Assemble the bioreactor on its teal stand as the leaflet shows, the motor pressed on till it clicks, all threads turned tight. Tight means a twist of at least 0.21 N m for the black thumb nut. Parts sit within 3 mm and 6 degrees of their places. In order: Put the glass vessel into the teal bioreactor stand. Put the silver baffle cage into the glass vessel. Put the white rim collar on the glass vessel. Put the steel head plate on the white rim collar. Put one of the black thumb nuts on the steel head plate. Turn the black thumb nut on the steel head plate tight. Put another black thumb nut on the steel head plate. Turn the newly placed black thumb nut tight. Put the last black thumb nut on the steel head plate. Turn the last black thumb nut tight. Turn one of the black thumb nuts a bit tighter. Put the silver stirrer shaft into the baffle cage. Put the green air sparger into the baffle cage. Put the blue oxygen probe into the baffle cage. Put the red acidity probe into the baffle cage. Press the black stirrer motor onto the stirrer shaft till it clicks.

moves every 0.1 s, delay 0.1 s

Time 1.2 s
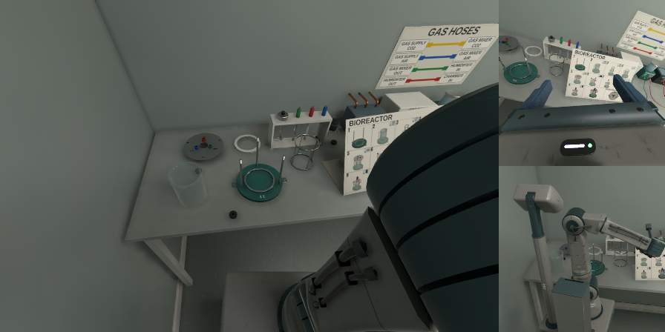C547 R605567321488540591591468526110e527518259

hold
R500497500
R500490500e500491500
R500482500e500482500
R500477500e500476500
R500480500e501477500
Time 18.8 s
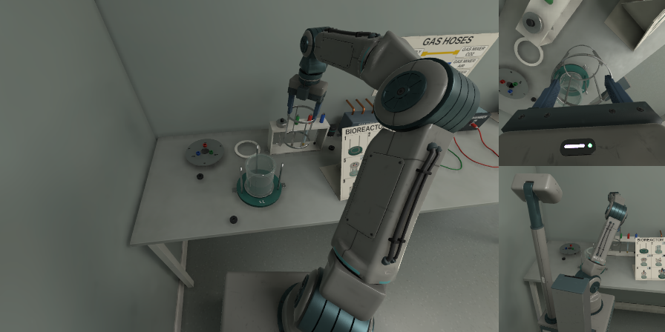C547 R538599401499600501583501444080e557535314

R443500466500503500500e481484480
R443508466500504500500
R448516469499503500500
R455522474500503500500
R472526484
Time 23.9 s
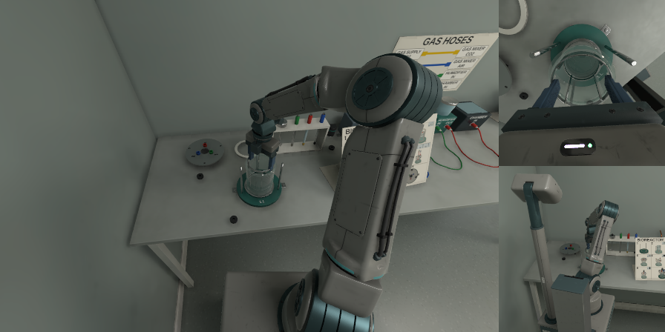C547 R506643382498600499579501439080e549537320

R500509500
R501511500
R500511499
R500510499
R499508499
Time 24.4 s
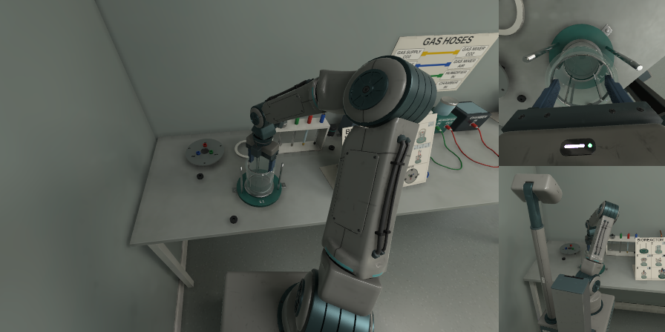C547 R506648382498600499579501439080e549539322

R500506499
R500503500
hold
R500501500500500500500
hold
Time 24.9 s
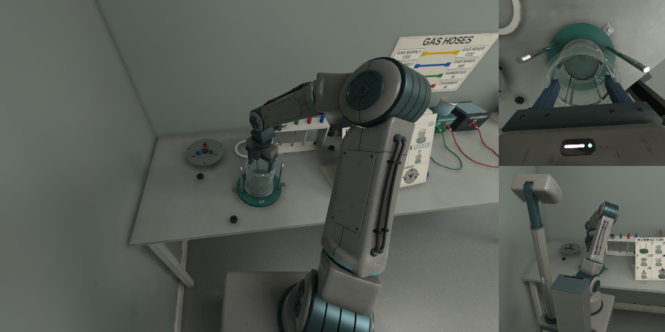C547 R506649382499600499579501439080e549540323

hold
hold
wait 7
R501500500
R501499500500500500490
R500499500500500500490
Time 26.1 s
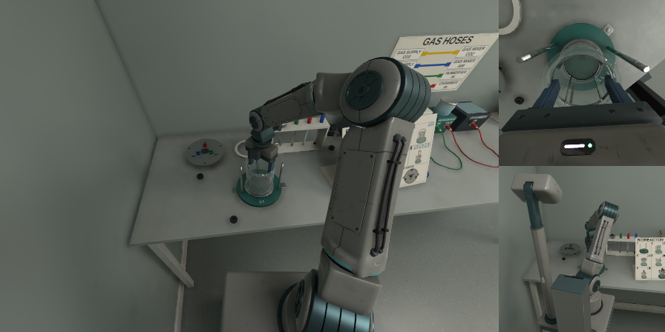C547 R506649381499600499579500439078e549540323

R499499500500500500493
hold
hold
R499501501
R499499501
R499490501
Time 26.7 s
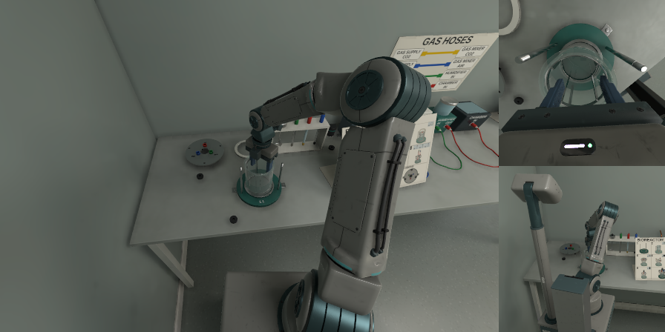C547 R506649381499600499579500439064e549540323

R499478501
R500465500
R499460502501499500497
R493461513504496499500
R485468527508493497494
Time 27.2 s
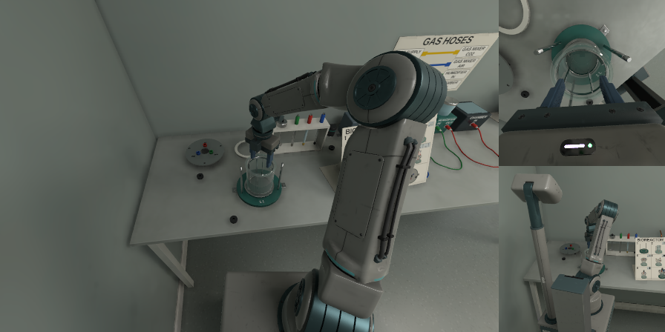C547 R506635382499600500580501439060e548535316

R477483543513489495500
R471498555516487494494
R467504561518485494500
R466506561519484494496
R470519554521483493500
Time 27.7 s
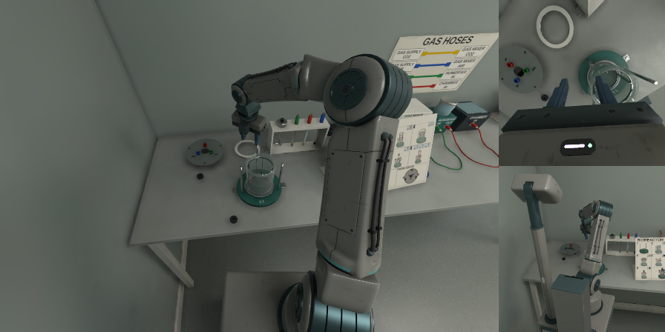C547 R493630406505597525591506458044e538542326

R475536545522483493500
R480551537521483493500
R483555531520484493497e469523519
R486555526518485494500
R487550522516486495500
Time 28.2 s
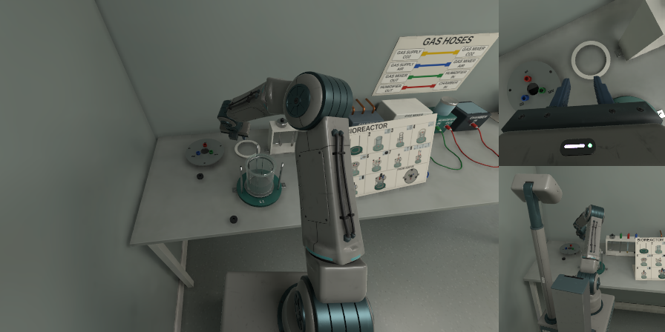C547 R482651426504582557599504486041e523553336

R490540516513489496500
R492529510509492497500
R496516505505495499500
hold
hold
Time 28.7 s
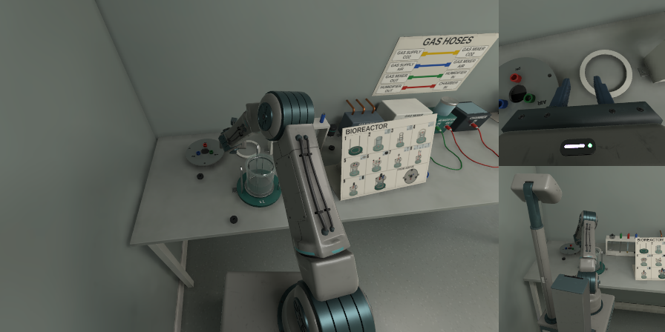C547 R478666432499571571600500501041e515561340

hold
hold
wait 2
R500501500
hold
hold
